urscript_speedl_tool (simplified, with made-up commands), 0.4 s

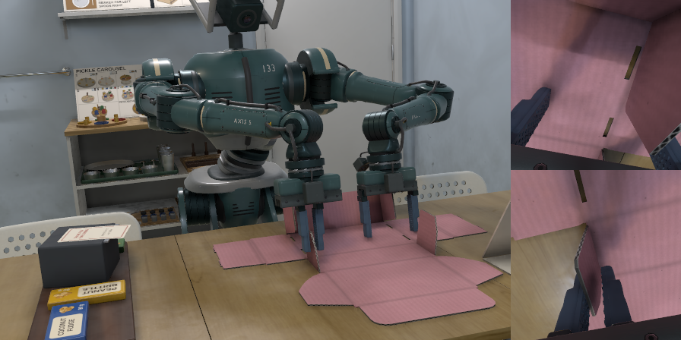R 80 352 985, 4 99 -16, 98 0 21, 13. L 252 382 1133, 4 98 -18, 98 0 21, 90. Base. Camera 398, -1 21 98, 100 6 0

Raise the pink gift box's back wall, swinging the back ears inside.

right: speedl(in_tool([-0.001, 0.000, -0.001, -0.01, 0.01, 0.00]), a=5)
right: rq_move(246)
left: speedl(in_tool([0.000, 0.000, 0.000, 0.00, 0.00, 0.00]), a=5)
left: rq_move(47)
set_base([0.000, 0.000, 0.000])
